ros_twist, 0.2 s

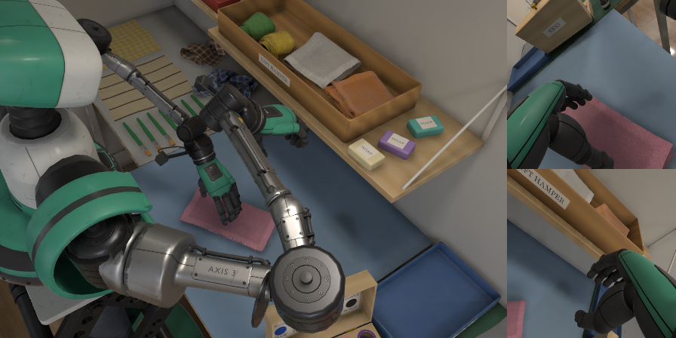R 411 -109 385, 15 0 -99, 99 3 15, 52, tips 15 13 124, 21 80 125, 4 80 126, -12 81 121, -27 83 109. L 336 40 70, 1 1 -100, -5 100 1, 92, tips 15 7 124, 21 -100 125, 4 -100 125, -13 -100 122, -28 -99 105. Base. Camera -26 -653 1092, 38 55 -75, 83 -56 1

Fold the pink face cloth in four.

right_twist: {linear: {x: 0.016, y: -0.027, z: 0.112}, angular: {x: -0.03, y: -0.11, z: -0.11}}
right_gripper: {position: 0.055}
right_thumb: {thumb_x: -0.001, thumb_y: -0.012, thumb_z: 0.000}
right_index: {index_x: 0.000, index_y: 0.000, index_z: 0.000}
right_middle: {middle_x: 0.000, middle_y: 0.007, middle_z: 0.000}
right_ring: {ring_x: 0.000, ring_y: 0.000, ring_z: 0.000}
right_little: {little_x: 0.000, little_y: 0.000, little_z: 0.000}
left_twist: {linear: {x: 0.030, y: -0.018, z: -0.021}, angular: {x: -0.06, y: 0.06, z: 0.53}}
left_gripper: {position: 0.096}
left_thumb: {thumb_x: 0.000, thumb_y: 0.005, thumb_z: 0.000}
left_index: {index_x: 0.000, index_y: -0.006, index_z: 0.000}
left_middle: {middle_x: 0.000, middle_y: -0.010, middle_z: 0.000}
left_ring: {ring_x: 0.000, ring_y: -0.015, ring_z: 0.000}
left_little: {little_x: -0.001, little_y: -0.006, little_z: -0.005}
cmd_vel: {linear: {x: 0.000, y: 0.000}, angular: {z: 0.00}}
